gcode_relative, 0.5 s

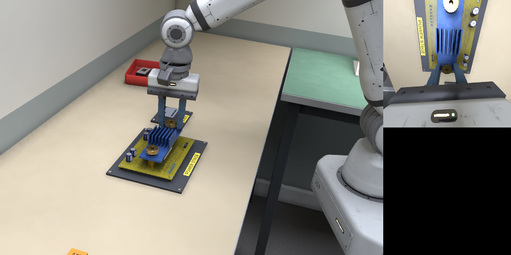R 566 -56 67, -1 0 -100, 98 -20 -1, 33. Base. Camera 620 831 540, -10 -87 -48, -99 6 9

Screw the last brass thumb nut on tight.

G91 G1 X-0.5 Y0.1 Z-0.4 A0.6 B-0.2 C26.7 S0.0
